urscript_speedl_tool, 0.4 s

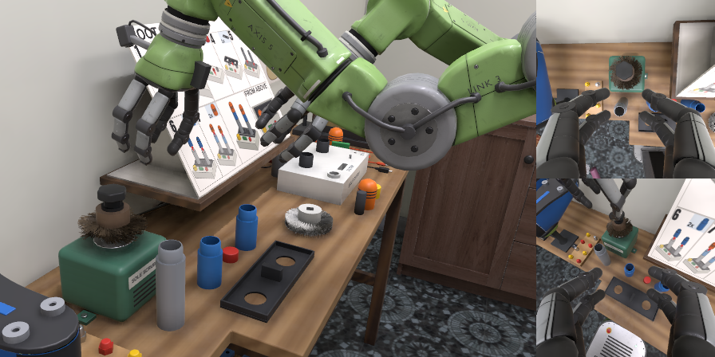R 26 228 726, -62 78 -6, -10 0 100, 64, tips 18 -40 147, 18 40 147, -18 40 147, -18 -40 147. L -144 232 667, -28 96 4, 41 8 91, 44, tips 18 30 146, 18 -30 146, -18 -30 146, -18 30 147. Base. Camera 492, 3 38 93, 100 -7 0

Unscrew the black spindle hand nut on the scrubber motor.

speedl(in_tool([0.000, 0.000, 0.000, 0.00, 0.00, 0.00]), a=5) # right
rq_move(125) # right
set_thumb([0.000, 0.000, 0.000]) # right
set_index([0.000, 0.000, 0.000]) # right
set_middle([0.000, 0.000, 0.000]) # right
set_ring([0.000, 0.000, 0.000]) # right
speedl(in_tool([0.109, -0.017, 0.078, -0.21, -0.55, 0.47]), a=5) # left
rq_move(165) # left
set_thumb([0.000, 0.000, 0.000]) # left
set_index([0.000, 0.000, 0.000]) # left
set_middle([0.000, 0.000, 0.000]) # left
set_ring([0.000, 0.000, 0.000]) # left
set_base([0.000, 0.000, 0.000])
